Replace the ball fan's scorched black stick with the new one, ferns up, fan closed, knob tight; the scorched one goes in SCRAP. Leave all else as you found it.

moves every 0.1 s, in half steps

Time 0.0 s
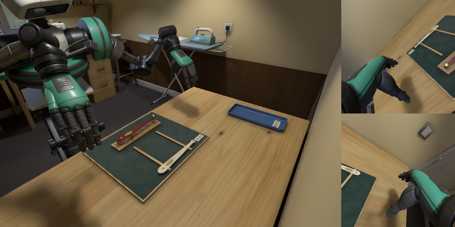C531 R448567344500600500566500425096t515488623i521606624m504606625r487607622l472604602e352548349 L510582454500600499434500575096t515512623i521394624m504394625r487393622l472396602e458586527

hold
B499504506
B497514521
B494526540
B491535553
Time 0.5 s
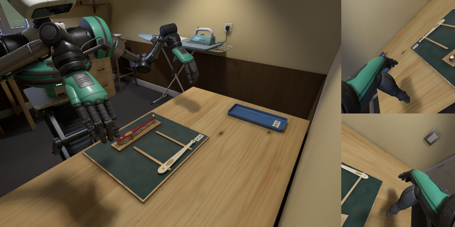C531 R459568354500600500571500430096t515488623i521606624m504606625r487607622l472604602e360548353 L514581469500600500429500570096t515512623i521394624m504394625r487393622l472396602e458586536

L508504512 B490536556
B491531548
B495520531
hold
hold
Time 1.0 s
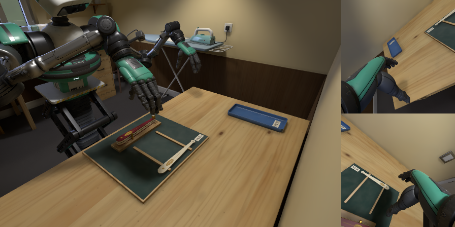C531 R479567378500600499579500438096t515488623i521606624m504606625r487607622l472604602e383548365 L519582498500600498421501562096t515512623i521394624m504394625r487393622l472396602e455586559

R496502490
hold
hold
hold
hold
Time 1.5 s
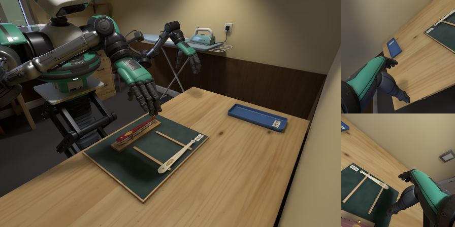C531 R478567377500600500579500438096t515488623i521606624m504606625r487607622l472604602e382548365 L519582497500600499421500562096t515512623i521394624m504394625r487393622l472396602e455586559

hold
hold
hold
hold
Lr500501500
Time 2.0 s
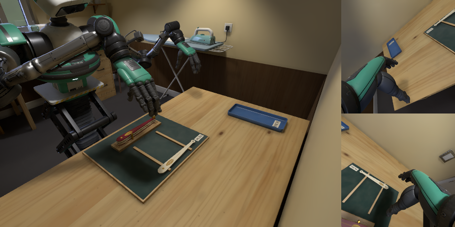C531 R478567377500600500579500438096t515488623i521606624m504606625r487607622l472604602e382548365 L519582497500600499421500562096t515512623i521394624m504394625r487393622l472396602e455586559

Li501500500m501500500r500518501l500505503
Li502500500r500547490l503533506
Li502500500m502500500r502562461l507560489
Lr503544450l507557460
Lr502518458l502529455
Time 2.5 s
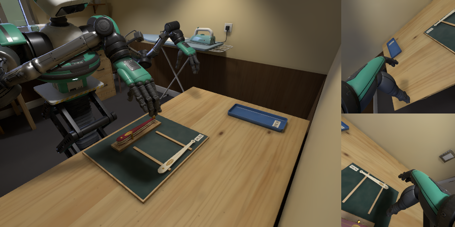C531 R478567377500600500579500438096t515488623i521606624m504606625r487607622l472604602e382548365 L519582497500600499421500562096t515512623i523394624m506394625r490459579l478462580e455586559

Ll501505470
Ll501499489
Lr500500497l501500496
Rr500499500
Ri501500500m501500500r500482501l500495503
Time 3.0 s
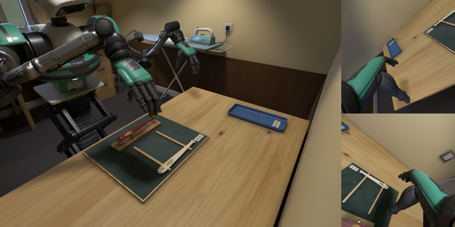C531 R478567377500600500579500438096t515488623i521606624m504606625r487605622l472604602e382548365 L519582497500600499421500562096t515512623i523394624m506394625r490460566l479461560e455586559

Ri502500500r501452490l503467506
Ri502500500m502500500r502438461l507440489
Rr502457449l507443460
Rr501483462l502471455
Rr501498481l500496471
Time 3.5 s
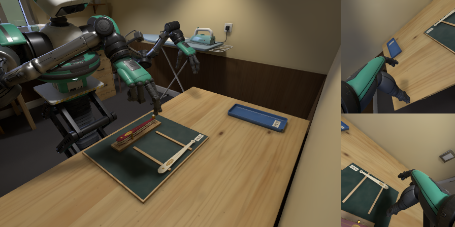C531 R478567377500600500579500438096t515488623i523606624m506606625r490540572l478538567e382548365 L519582497500600499421500562096t515512623i523394624m506394625r490460566l479461560e455586559

Rl500501489
Rr500500495l501500495
L500498497
Rr500500499l501500499 L499498490499502499500
L497496479497504500500
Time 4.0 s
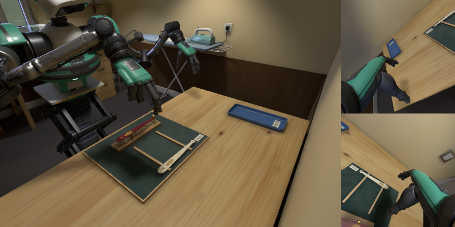C531 R478567377500600500579500438096t515488623i523606624m506606625r490540566l479539559e382548365 L519581496500600499422501562096t515512623i523394624m506394625r490460566l479461560e455586559

L496496466496508498500
L494492454494510497500e516500485
L492492443494514497500e519500480
L488488433492516497500
L484486423492518497500
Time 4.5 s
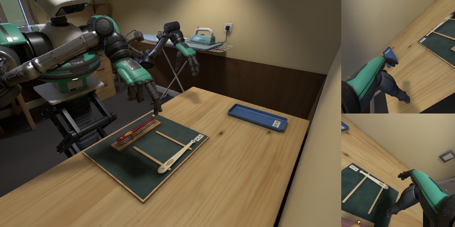C531 R478567377500600500579500438096t515488623i523606624m506606625r490540566l479539560e382548365 L517579482502600494429506570096t515512623i523394624m506394625r490460566l479461560e459585555

L478486412489520497500
L472482407489522497500
L465482402490524495500
L458480400490526495500e536482468
L451482398490526495500e537476469
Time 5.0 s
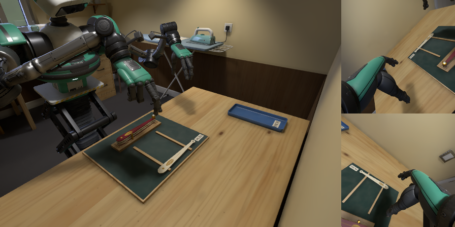C531 R478568377500600500579500438096t515488623i523606624m506606625r490540566l479539560e382548365 L509575457503599486445513582096t515512623i523394624m506394625r490460566l479461560e468582547

L447482402490526495500e537472469
L441484405493528495500e536470465
L437488409494528497500e536464468
L432492416494526497500e533460471
L432500424497524497500e531458475
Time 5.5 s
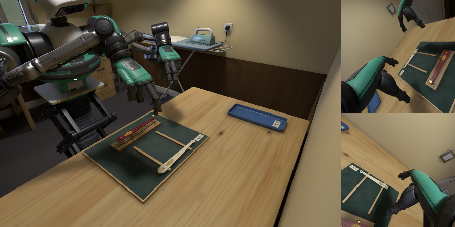C531 R478568377500600500579500438096t515488623i523606624m506606625r490540566l479539560e382548365 L494572434503598481466519592096t515512623i523394624m506394625r490460566l479461560e477573539

L434504433500524497500e530452476
L438512443501522499500e527448479
L441518453503520497500e523448484
L447524465504516499500e520448487
L455526474504514499500e516446488
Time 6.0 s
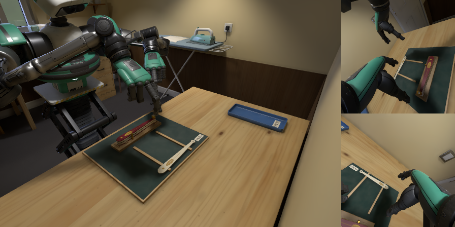C531 R478568377500600500579500438096t515488623i523606624m506606625r490540566l479539560e382548365 L480576422503599484481517597096t515512623i523394624m506394625r490460566l479461560e484561533

L464530481507512499500e514444495
L472532490508508500500e512444495
L480536499508504500500e507448499
L488536505508502500500e504452502
L495532510508502500500e503452506
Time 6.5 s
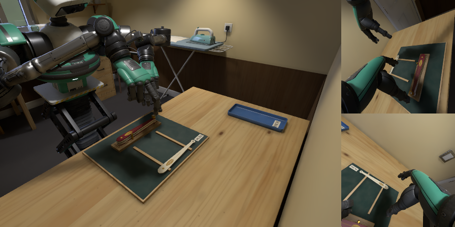C531 R478567377500600500579500438096t515488623i523606624m506606625r490540566l479539560e382548365 L474585420503600491488509599096t515512623i523394624m506394625r490460566l479461560e486548532

L501532513507500502500e500456506
L508530515507498502500e498458504
L510526518507496502500e497462506
L512526519507494502500e497466508
L512520519504494502500e495470512
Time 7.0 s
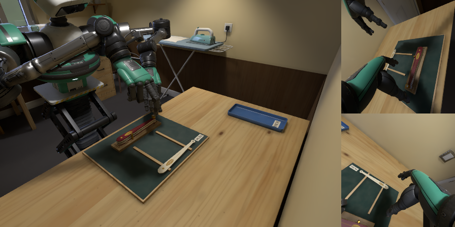C531 R478567377500600500579500438096t515488623i523606624m506606625r490540566l479539560e382548365 L476592424501600497485503599096t515512623i523394624m506394625r490460566l479461560e486538534

L513518518504494502500e495474507
L512514516504494502500e497480508
L512512513e496480504
L508510512501496501500e496484504
L508504509501496501500
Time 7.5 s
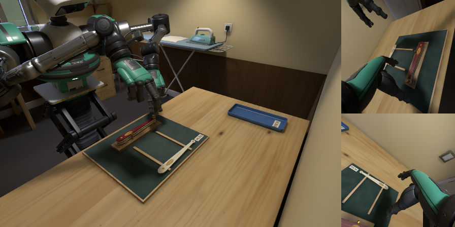C531 R478567377500600500579500438096t515488623i523606624m506606625r490540566l479539560e382548365 L479595428500600499481501598096t515512623i523394624m506394625r490460566l479461560e485532536

hold
L503502503
hold
hold
hold
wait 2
